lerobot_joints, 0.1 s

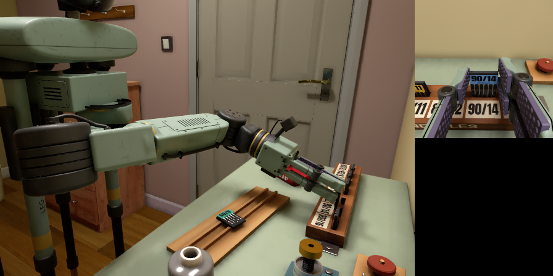R joints 65 103 -82 137 -147 81 91, 776 -9 985, 93 -16 -33, -17 -99 0, 35. Torso joints 581. Base. Camera 734 -570 1226, -35 89 -29, 93 37 1
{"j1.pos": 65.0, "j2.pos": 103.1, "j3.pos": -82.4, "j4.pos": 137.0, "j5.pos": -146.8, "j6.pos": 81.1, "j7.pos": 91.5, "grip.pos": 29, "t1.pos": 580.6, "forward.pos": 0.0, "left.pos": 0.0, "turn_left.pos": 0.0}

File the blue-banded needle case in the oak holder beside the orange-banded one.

{"j1.pos": 65.1, "j2.pos": 102.4, "j3.pos": -84.6, "j4.pos": 137.3, "j5.pos": -152.0, "j6.pos": 80.4, "j7.pos": 93.0, "grip.pos": 25, "t1.pos": 580.9, "forward.pos": 0.0, "left.pos": -0.2, "turn_left.pos": 0.0}
